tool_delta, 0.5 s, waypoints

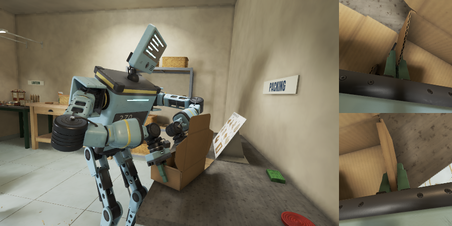R 6 357 641, 40 87 -30, -60 0 -80, 9. L 144 361 805, 53 83 -19, -33 -1 -94, 2. Base. Camera 391, 1 12 99, 100 -5 0

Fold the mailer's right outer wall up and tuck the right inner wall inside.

R492498512501500501499 L500500502498501498498 B500500500
